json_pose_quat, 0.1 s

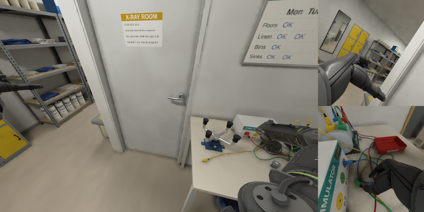R 191 -831 47, 37 -48 -80, -92 -29 -25, 13, tips 13 22 105, 13 58 106, 6 37 63, -9 34 55, -18 33 50. L 578 174 494, 86 -48 -18, -51 -83 -23, 81, tips 13 10 103, 18 -89 104, 3 -89 105, -11 -90 102, -24 -88 86. Base. Head -28 33. Camera 131 -43 604, 74 -39 -55, -47 -88 0
{"right": {"position": [0.191, -0.831, 0.047], "rotation": [0.076, 0.741, -0.591, 0.310], "gripper": 0.013, "thumb": [0.013, 0.022, 0.105], "index": [0.013, 0.058, 0.106], "middle": [0.006, 0.037, 0.063], "ring": [-0.009, 0.034, 0.055], "little": [-0.018, 0.033, 0.050]}, "left": {"position": [0.578, 0.174, 0.494], "rotation": [0.088, 0.716, -0.279, 0.634], "gripper": 0.081, "thumb": [0.013, 0.010, 0.103], "index": [0.018, -0.089, 0.104], "middle": [0.003, -0.089, 0.105], "ring": [-0.011, -0.090, 0.102], "little": [-0.024, -0.088, 0.086]}, "base": [0.000, 0.000, 0.000], "head": [-0.488, 0.575]}

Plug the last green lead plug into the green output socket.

{"right": {"position": [0.205, -0.847, 0.041], "rotation": [0.075, 0.746, -0.594, 0.292], "gripper": 0.002, "thumb": [0.013, 0.028, 0.103], "index": [0.013, 0.053, 0.104], "middle": [0.006, 0.037, 0.062], "little": [-0.017, 0.033, 0.049]}, "left": {"rotation": [0.088, 0.716, -0.280, 0.634]}, "head": [-0.485, 0.578]}
